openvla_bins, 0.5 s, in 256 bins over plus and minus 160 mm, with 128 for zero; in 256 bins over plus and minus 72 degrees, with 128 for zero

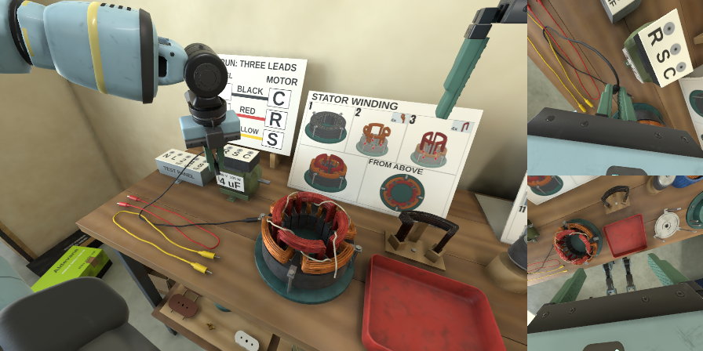R 251 -58 207, 0 81 59, 87 29 -40, 110. L -112 -26 500, -5 72 69, 93 -22 30, 11. Base. Camera 435, 0 -81 -59

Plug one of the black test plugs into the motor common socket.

128 128 128 128 128 128 255 166 69 146 167 170 164 0 128 128 128
